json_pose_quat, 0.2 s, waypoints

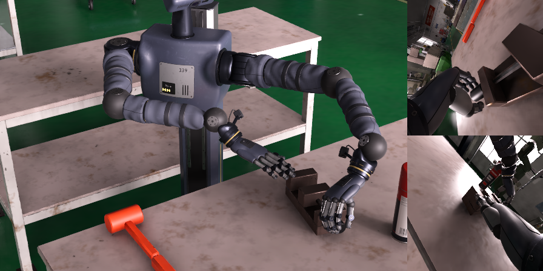R 388 367 38, 6 25 -97, 19 95 26, 30, tips 56 104 74, 27 144 97, 6 154 101, -18 145 98, -40 123 85. L 574 616 53, 30 17 -94, -67 74 -8, 39, tips 14 -19 124, 21 -73 125, 4 -74 125, -12 -72 122, -27 -75 110. Camera 1952 731 1064, -83 -29 -48, -32 95 -2
{"right": {"position": [0.388, 0.367, 0.038], "rotation": [0.016, 0.100, 0.987, 0.128], "gripper": 0.030, "thumb": [0.056, 0.104, 0.074], "index": [0.027, 0.144, 0.097], "middle": [0.006, 0.154, 0.101], "ring": [-0.018, 0.145, 0.098], "little": [-0.040, 0.123, 0.085]}, "left": {"position": [0.574, 0.616, 0.053], "rotation": [0.171, -0.361, 0.916, 0.024], "gripper": 0.039, "thumb": [0.014, -0.019, 0.124], "index": [0.021, -0.073, 0.125], "middle": [0.004, -0.074, 0.125], "ring": [-0.012, -0.072, 0.122], "little": [-0.027, -0.075, 0.110]}}

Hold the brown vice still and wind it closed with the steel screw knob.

{"right": {"position": [0.388, 0.367, 0.036], "rotation": [0.020, 0.105, 0.987, 0.122], "gripper": 0.028, "index": [0.026, 0.143, 0.098], "middle": [0.002, 0.151, 0.104], "ring": [-0.018, 0.145, 0.097]}, "left": {"rotation": [0.171, -0.361, 0.917, 0.023], "gripper": 0.043, "thumb": [0.015, -0.018, 0.124], "index": [0.021, -0.074, 0.125], "middle": [0.004, -0.076, 0.125], "ring": [-0.012, -0.076, 0.122], "little": [-0.028, -0.077, 0.110]}}
